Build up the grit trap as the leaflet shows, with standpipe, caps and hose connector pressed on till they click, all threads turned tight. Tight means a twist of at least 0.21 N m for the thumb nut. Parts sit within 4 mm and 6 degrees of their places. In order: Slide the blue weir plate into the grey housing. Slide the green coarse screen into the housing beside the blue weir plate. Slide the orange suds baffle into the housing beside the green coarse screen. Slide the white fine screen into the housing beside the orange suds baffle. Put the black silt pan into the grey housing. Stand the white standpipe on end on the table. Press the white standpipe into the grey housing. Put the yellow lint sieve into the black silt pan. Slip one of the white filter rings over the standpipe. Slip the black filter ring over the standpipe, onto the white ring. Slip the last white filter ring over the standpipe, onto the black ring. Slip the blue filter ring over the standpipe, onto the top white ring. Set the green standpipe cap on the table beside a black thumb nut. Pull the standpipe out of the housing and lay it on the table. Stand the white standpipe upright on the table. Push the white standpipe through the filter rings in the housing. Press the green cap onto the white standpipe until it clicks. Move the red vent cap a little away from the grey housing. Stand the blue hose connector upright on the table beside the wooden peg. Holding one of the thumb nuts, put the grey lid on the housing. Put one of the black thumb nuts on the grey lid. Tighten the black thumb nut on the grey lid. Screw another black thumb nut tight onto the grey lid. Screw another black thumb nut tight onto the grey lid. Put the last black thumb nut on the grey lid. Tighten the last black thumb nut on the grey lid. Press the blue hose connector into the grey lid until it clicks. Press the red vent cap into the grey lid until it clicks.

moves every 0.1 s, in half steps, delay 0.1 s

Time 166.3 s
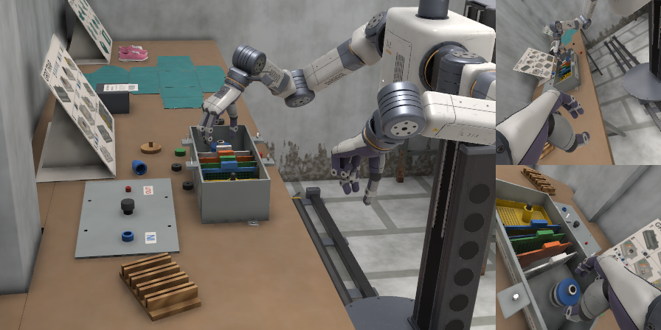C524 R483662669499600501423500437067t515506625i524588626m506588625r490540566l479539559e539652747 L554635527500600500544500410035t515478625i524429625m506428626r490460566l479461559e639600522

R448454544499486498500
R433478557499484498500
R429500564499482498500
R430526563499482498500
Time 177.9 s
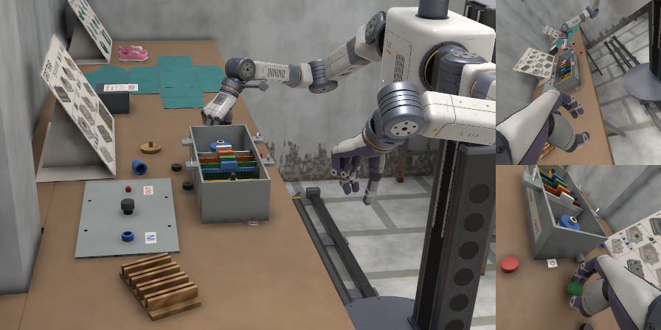C524 R481683706495600499442496419023t515526624i524563626m505564626r490543556l478542551e561650774 L554635527499600500544500410035t515478625i524429625m506428626r490460566l479461559e639600522

hold
hold
hold
R502508499498500501500
R502514499
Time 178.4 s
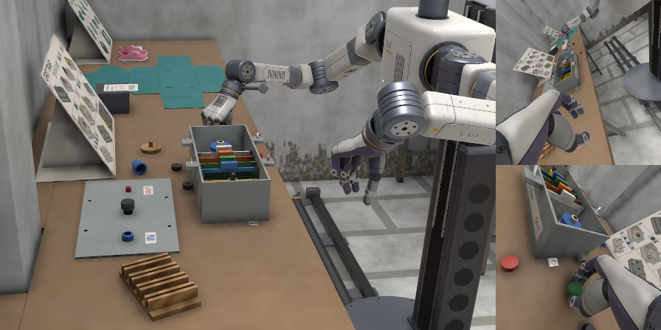C524 R481684706495600498442496419023t515526624i524563626m505564626r490543556l478542551e561651773 L554635527500600500544500410035t515478625i524429625m506428626r490460566l479461559e639600522

R500514500497500500500
R500508500
R500504500
hold
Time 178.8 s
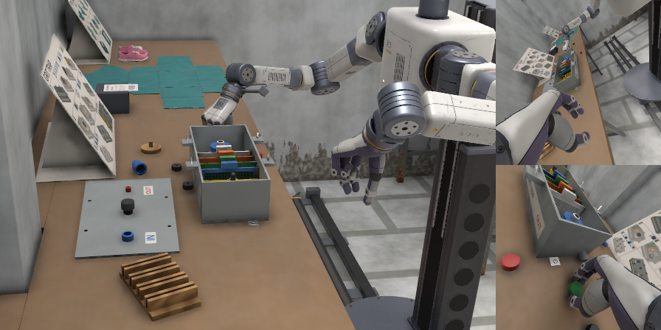C524 R481686706495600497442494419023t514526624i524563626m505564626r490543556l478542551e562652773 L555635527499600500544500410035t515478625i524429625m506428626r490460566l479461559e639600522

hold
R500500500
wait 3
Rt503522493i498489496m500489495
R500502500t500504499i500498499m500498499
R500504500t500498500i500502500m500502500
Rt500496500i500503500m500503500
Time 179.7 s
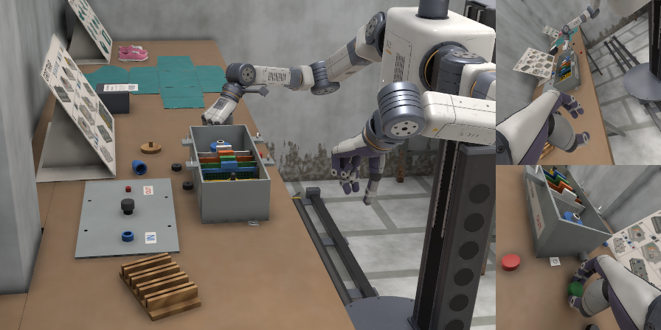C524 R481686706495600497442494419024t514525624i524564626m505565626r490543556l478542551e562652773 L554635527499600500544500410035t515478625i524429625m506428626r490460566l479461559e639600522

R500504500t500493500i500508500m500507500r500499501l500499501
Rt501490500i499512499m500511499r500499502
Rt501489500i499509499m501508499r500499505l501498505
Rt501491501i499504500m501503500r500499504l500499503
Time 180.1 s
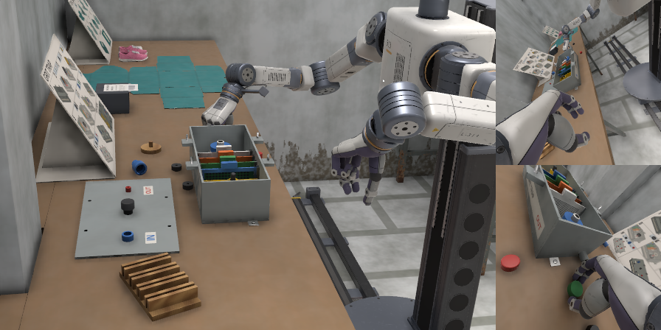C524 R481686706494600497442494419036t514521624i524572625m505573626r490542557l478541551e562652773 L555635527499600500544500410035t515478625i524429625m506428626r490460566l479461559e639600522

Rr500499506l501498506
Rm500499500r500499505
Ri500499500r500499505l501499504
Rr500500502
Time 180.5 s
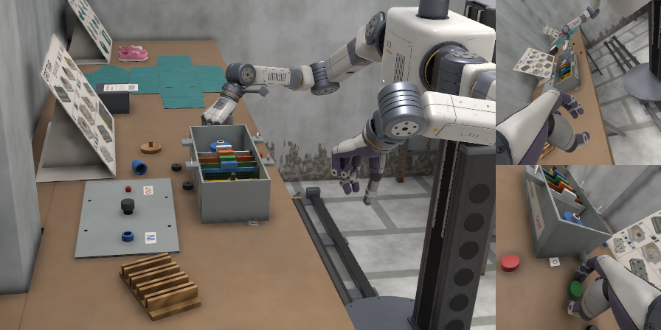C524 R481685706495600497442494419045t515516624i523576625m506576625r490540564l479539558e562652773 L555635527499600500544500410035t515478625i524429625m506428626r490460566l479461559e639600522

Rt501497501r500500501
hold
Rt501498501
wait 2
R501490502t500498500
R501474502t500499500
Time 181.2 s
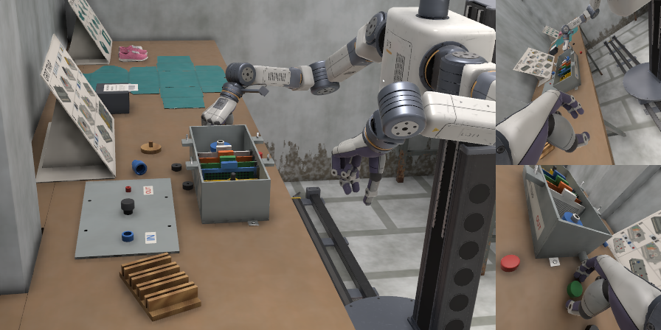C524 R481685706495600497442495419044t515516625i523575625m506575625r490540566l479539559e562652773 L555635527499600500544500410035t515478625i524429625m506428626r490460566l479461559e639600522

R498464501t500502499
R500468500t500503499
R499480498t500503500
hold
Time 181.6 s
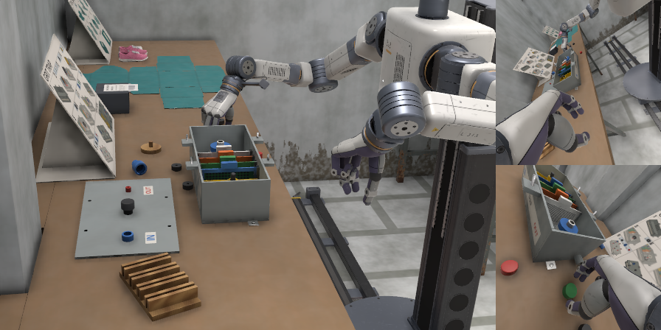C524 R481679706495600497442494419044t515517624i523575625m506575625r490540566l479539559e561649774 L555635527499600500544500410035t515478625i524429625m506428626r490460566l479461559e639600522

R500500500
hold
hold
Rt499497500i499504501m500496498
Rt499488501i497514502m499481487
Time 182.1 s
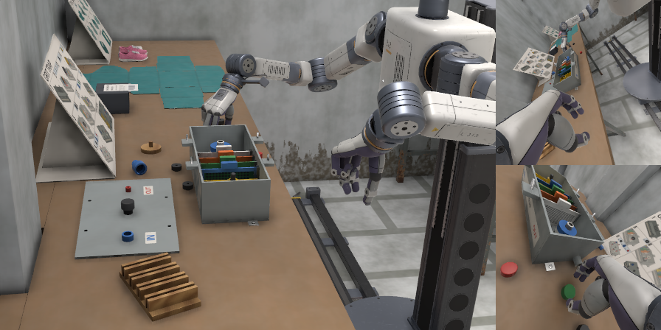C524 R481678706495600497442494419042t516518625i523575625m506575625r490540566l479539559e561649774 L554635527499600500544500410035t515478625i524429625m506428626r490460566l479461559e639600522

Rt500477500i495524500m499473471
Rt500474498i494524497m500475457
Rt500481497i494516496
Ri497507498
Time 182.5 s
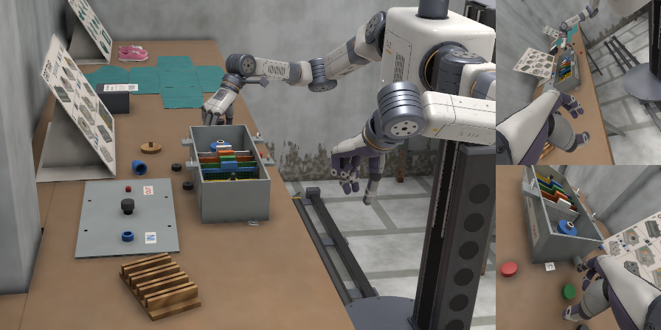C524 R481679706495600497442494419061t515497625i519599626m505547595r490540566l479539559e561649774 L554635527499600500544500410035t515478625i524429625m506428626r490460566l479461559e639600522

Rm500499493
Rm500500495
R500498500t500510502i499494502
R500482500t500517502i499489502
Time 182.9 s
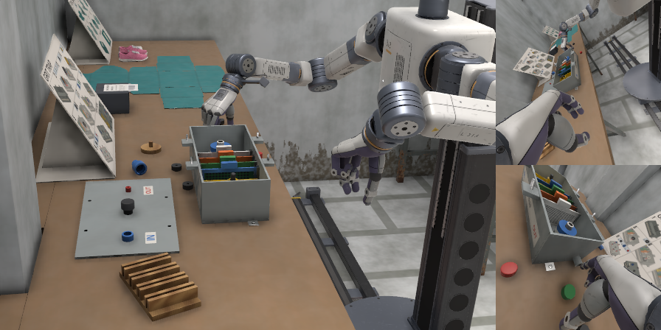C524 R481679706495600497442494419072t515488623i515606624m506544575r490540566l479539559e561649774 L554635527500600500544500410035t515478625i524429625m506428626r490460566l479461559e639600522

R500462500i499488501
R501440492t500510500i500489500
R501426480t500509499i500490499
R501424462502500499500t500510500i500489500
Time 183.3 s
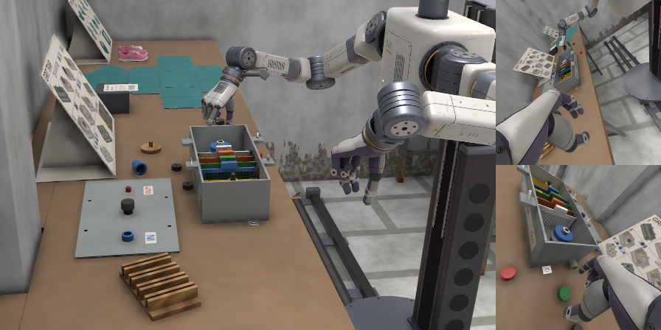C524 R481671705494600497442494419048t515505625i515592626m506544574r490540566l479539559e558647774 L554635527500600500544500410035t515478625i524429625m506428626r490460566l479461559e639600522

R504430444502500496500t500512500i500488500
R505442429502500496500t500511500i500487500
R506454418502498496500t500509500i500489500
R507480410502500496500t501501500i501496500
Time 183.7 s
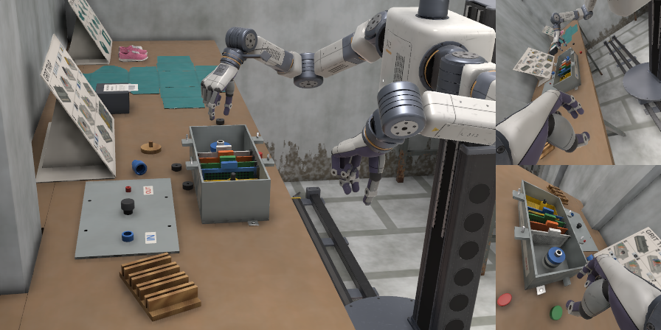C524 R482655692497600498442496419025t515519625i515575625m506544574r490540566l479539559e544645765 L554635527500600500544500410035t515478625i524429625m506428626r490460566l479461559e639600522

R507506410502500496500t501513497i502485497m500500498r500500498l500501499
R506526415t500503499i500496499m500500501r499500500l500500501
R507536428500500497500t501515496i502485496m500500499r500500499l500500499
R505536454t500496501i499505501m500500501r500500501l500500501
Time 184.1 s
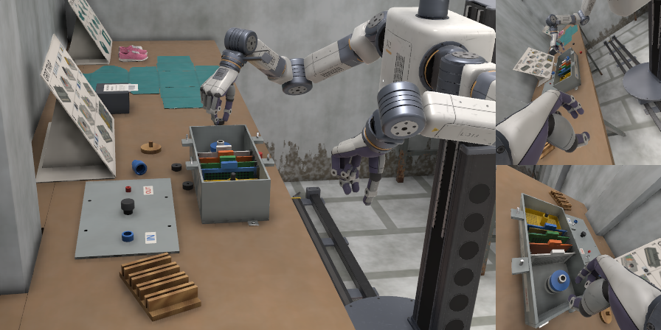C524 R483656675499600499442499418011t515528623i516565624m506543573r490540565l479539559e538647754 L554635527500600500544500410035t515478625i524429625m506428626r490460566l479461559e639600522

R502530477500500500500r500500501
R501518492t499492502m500500501
Ri499503501
hold
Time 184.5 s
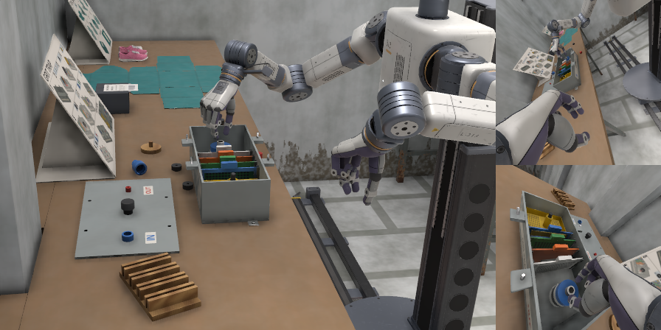C524 R484662669500600500442500418016t515525624i515569625m506543574r490540566l479539560e538650750 L554635527500600500543500410035t515478625i524429625m506428626r490460566l479461559e639600522

hold
hold
R500512500
R500522500502500499500
R500528500
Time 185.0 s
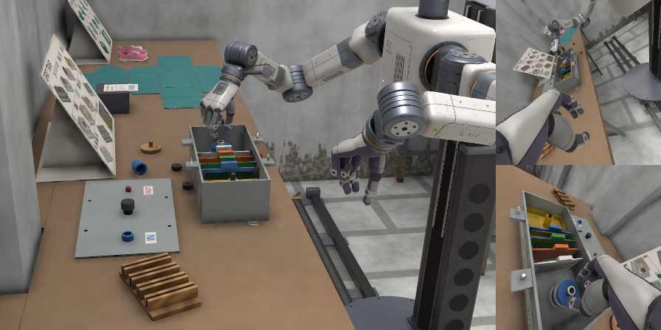C524 R484663669500600499442499418018t515524624i515570625m506543574r490540566l479539560e538650750 L554635527499600500544500410035t515478625i524429625m506428626r490460566l479461559e639600522

R500524500
R500516500
hold
hold
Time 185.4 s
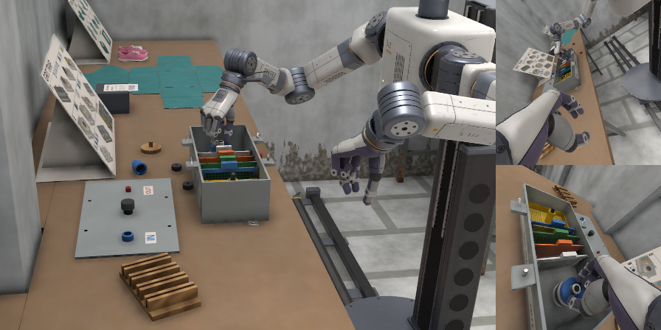C524 R484667669500600500442500418018t515524624i515570625m506543574r490540566l479539560e540652750 L555635527499600500544500410035t515478625i524429625m506428626r490460566l479461559e639600522

hold
Rt500505500i500495500
hold
Rt500505500i500495500
R500504503t500504500i500494500
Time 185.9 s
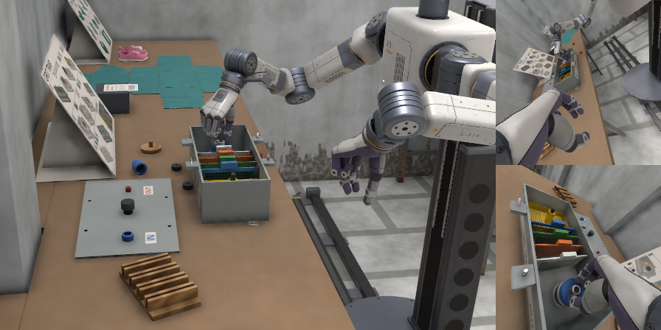C524 R484667668500600500442500418013t515527624i515567626m506543574r490540566l479539560e540652750 L555635527499600500544500410035t515478625i524429625m506428626r490460566l479461559e639600522

Rt500499500
Ri501494500
Ri501493500
Ri501493500
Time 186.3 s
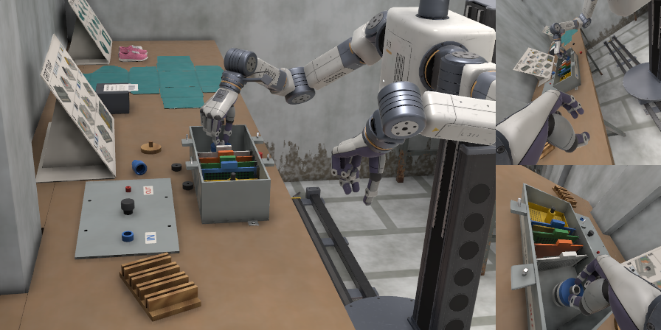C524 R484667669500600500442500418011t515527624i515562626m506543574r490540566l479539560e540652750 L555635527499600500544500410035t515478625i524429625m506428626r490460566l479461559e639600522

Ri501493500
Rt500502500i500496499
Rt501514497i502487495m500500499r500500499l500500499
Rt502526492i504477489m500500497r500500497l500500497
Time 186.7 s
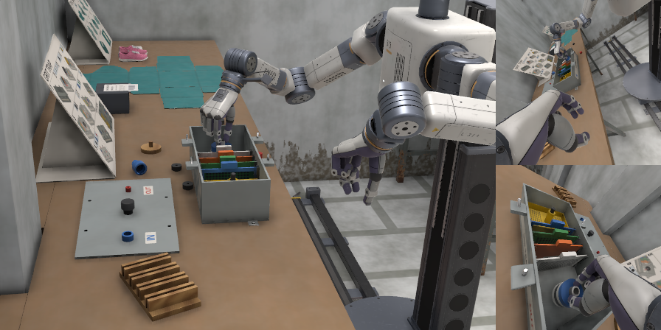C524 R484667669500600500442500418010t515525625i516557626m506543574r490540566l479539560e540652750 L555635527499600500544500410035t515478625i524429625m506428626r490460566l479461559e639600522

Rt504534487i506471485l501500497
Rm500500497r500500497
Ri505471485m500500497r500500497l501501498
Rm500500497l501500498
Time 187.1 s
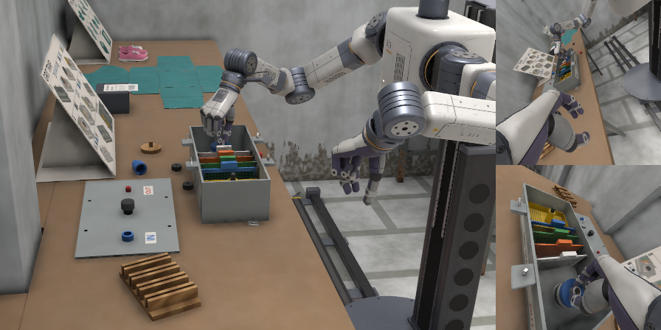C524 R484667669500600500442500418006t514528624i516555625m506544570r490540562l479540556e540652750 L555635527499600500544500410035t515478625i524429625m506428626r490460566l479461559e639600522

Rm500500497r500500497l500500498
Rm500500497l500500498
Rm500500497r500501497l500500498
hold
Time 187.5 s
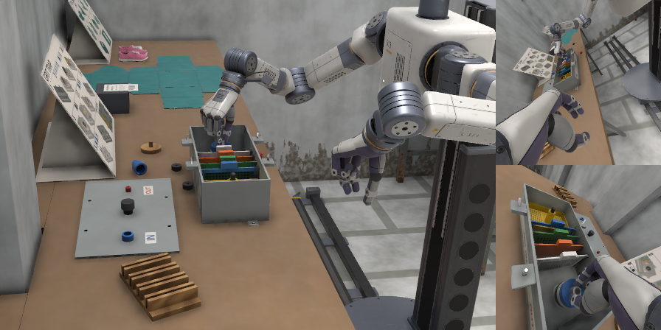C524 R484667669500600500442500418006t514528624i516555625m506544567r490540559l479540554e540652750 L555635527499600500544500410035t515478625i524429625m506428626r490460566l479461559e639600522

Ri506472485m500500497r500501498l500501498
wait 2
Rt506532487m500501499r500501499l500501499
hold
R500502500
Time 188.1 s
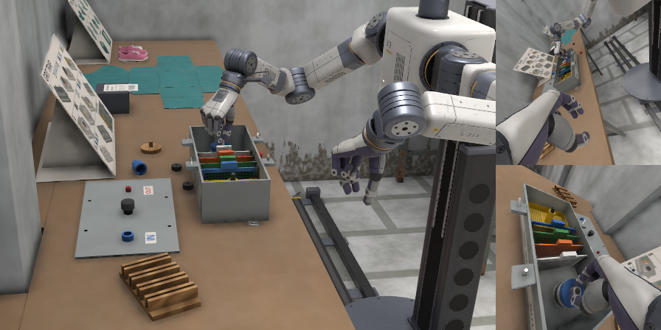C524 R484667669500600500442500418006t515529624i516555625m506545563r490542557l478541551e540652750 L555635527499600500544500410035t515478625i524429625m506428626r490460566l479461559e639600522

R500500500r499501499
hold
R500496500t504525491i504478490m500500499
R500494500t502516495i502487495r500501499l500501499
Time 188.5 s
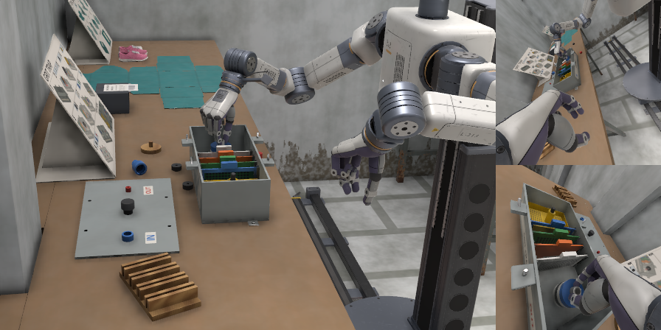C524 R484667669500600500442500418006t516529624i516555625m506545563r490543556l478542551e540652750 L554635527500600500544500410035t515478625i524429625m506428626r490460566l479461559e639600522

R500494500t502515496
R500494500
R500492500
R500492500
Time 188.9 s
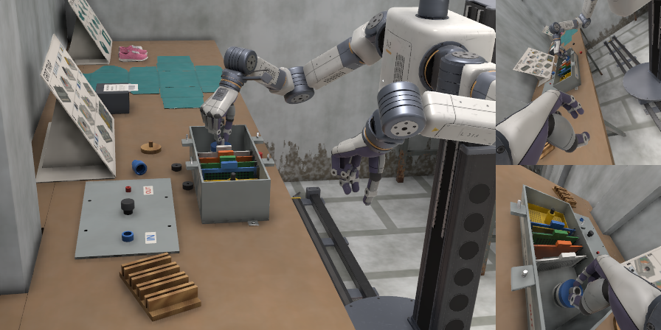C524 R484666669500600500442500418007t516528624i516556626m506545562r490543555l478543550e539651750 L554635527500600500544500410035t515478625i524429625m506428626r490460566l479461559e639600522

R500492500
R500494500
hold
hold
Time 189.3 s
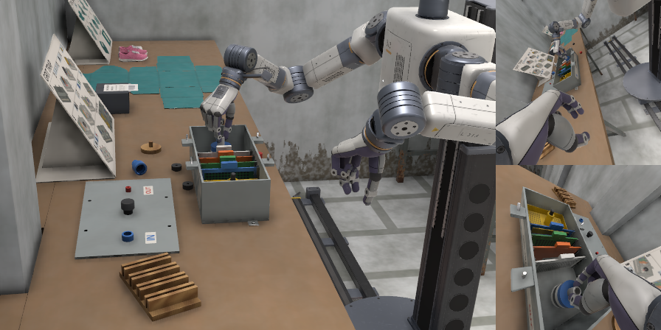C524 R484665669500600500442500418007t516528624i516556626m506545562r490543555l478543550e539651750 L554635527499600500544500410035t515478625i524429625m506428626r490460566l479461559e639600522

R500482500t502515496i502487495r500500501l501499501
R500462500t502513497i502489496
R500448500t502512497i502490497
R500442500t501511497
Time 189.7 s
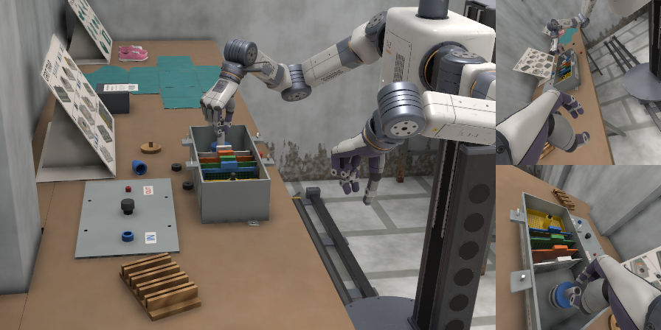C524 R484659669500600500442500418007t516528624i516556626m506545562r490543556l478542551e537649750 L554635527500600500544500410035t515478625i524429625m506428626r490460566l479461559e639600522

R500436500t501510497i501491497
R500432500t501509498
R500424500
R497422505501504502500
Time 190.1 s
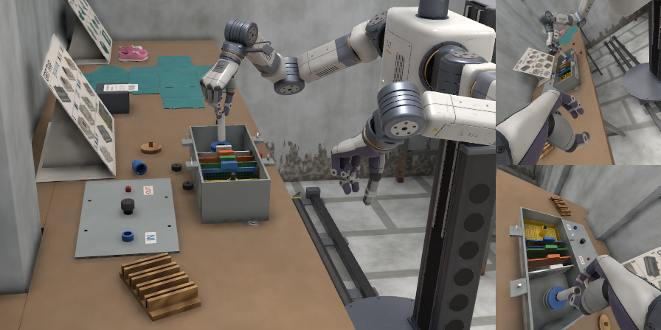C524 R484645669500600500442500418007t516529624i516557626m506545562r490543556l478542551e532644748 L554635527500600500544500410035t515478625i524429625m506428626r490460566l479461559e639600522

R485438526507514508500m500500501
R474464549510528512500
R462502567516538515500
R457532576520542517500t500509498i501492497
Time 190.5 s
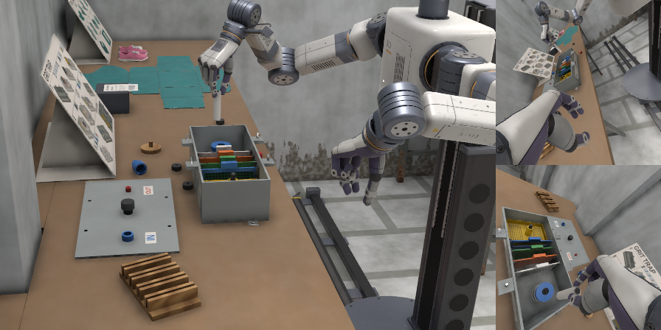C524 R478635678493599508428501430007t516528624i516556626m506545563r490543556l478542551e529636750 L555635527499600500544500410035t515478625i524429625m506428626r490460566l479461559e639600522

R456546578523544517500t500510498i501491497
R455546576523546517500t501512497i502489496
R453548575525544513500t501513496i502487495
R453548575525544510500t501515496i502485495
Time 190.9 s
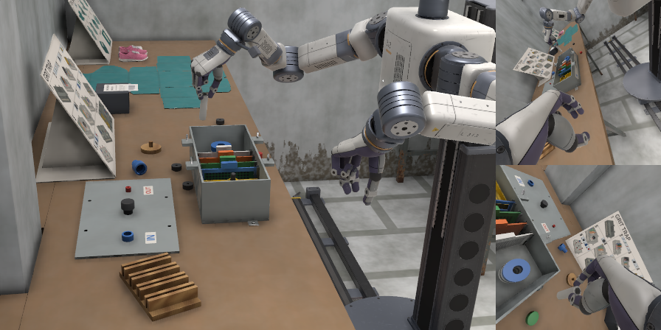C524 R470643693488596525411500454007t515529624i516557626m506545563r490543556l478542551e532636755 L554635527499600500544500410035t515478625i524429625m506428626r490460566l479461559e639600522

R452548576526544509500t502516495i503484494
R452548576528544508500t502518495i503482493
R450548577529546506500
R451548574530544504500
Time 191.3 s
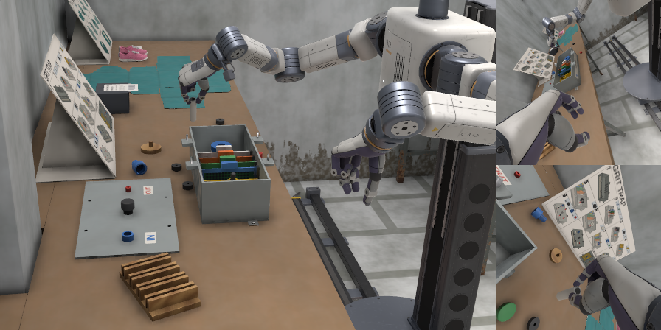C524 R458654713496587549400501490006t515529624i516556626m506545563r490543556l478542551e532637755 L554635527499600500544500410035t515478625i524429625m506428626r490460566l479461559e639600522

R451548574528544499500m500500499
R449548576527544498500
R451548572526542496500
R455548565523536496500
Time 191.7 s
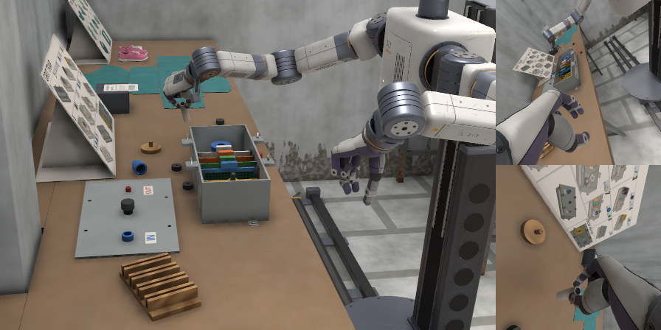C524 R449664730516576563403501523006t515529624i516556626m506545562r490543556l478542551e528637747 L554635527500600500544500410035t515478625i524429625m506428626r490460566l479461559e639600522

R471542540516524497500
R487536519509512498500
R495526504
R499518498t501512497i502487496
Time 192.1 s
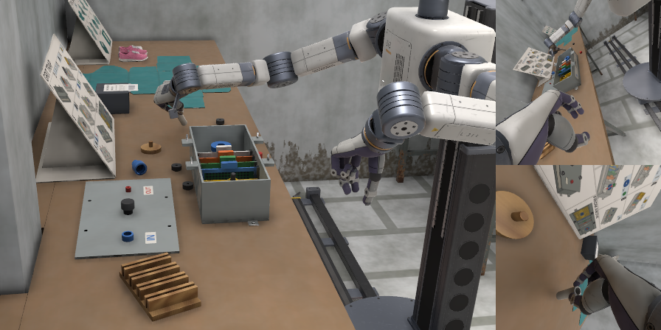C524 R445671736525571566406501534006t515529624i516556626m506545562r490543556l478542551e525637741 L554635527500600500544500410035t515478625i524429625m506428626r490460566l479461559e639600522

R498514491t500508498i501492497
R495516485m500500501
R494518484t501508498
R494518484
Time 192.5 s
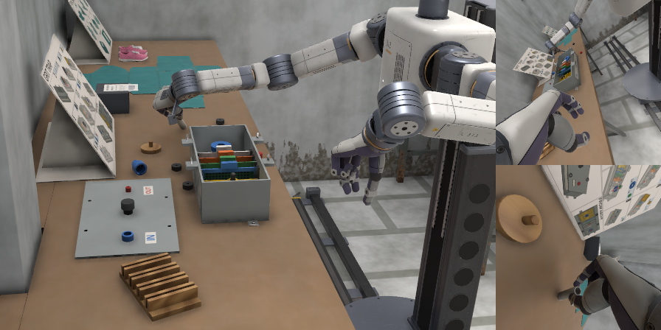C524 R444674734525571566406501534007t515529624i516557626m506545563r490543556l478542551e525638739 L554635527500600500544500410035t515478625i524429625m506428626r490460566l479461559e639600522

R497520487
R497520487
R495522488
R495522488
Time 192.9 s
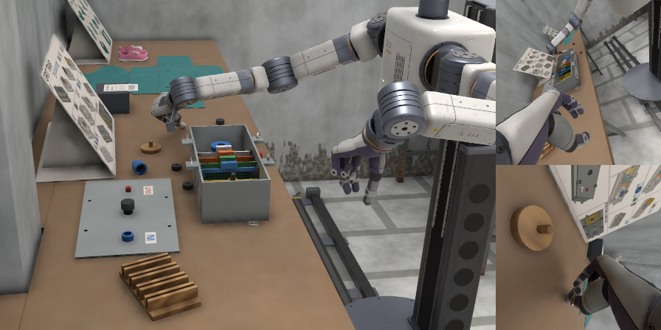C524 R443679730525571566406501534007t515529624i516557626m506545563r490543556l478542551e525640734 L554635527500600500544500410035t515478625i524429625m506428626r490460566l479461559e639600522

R498522491
R498522494
R498524494
R498524494
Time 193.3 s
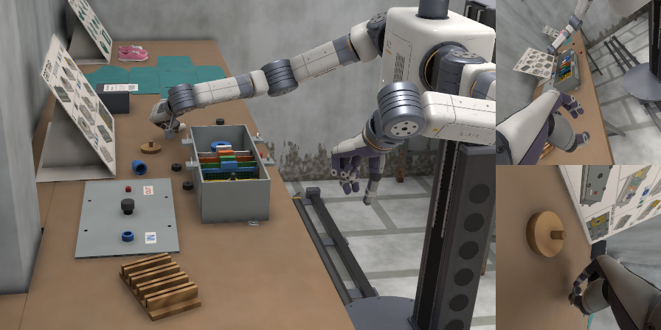C524 R443684729525571566406501534007t515529624i516557626m506545563r490543556l478542551e525641731 L554635527499600500544500410035t515478625i524429625m506428626r490460566l479461559e639600522

hold
R500504500
hold
hold
Rt500504499i500496499
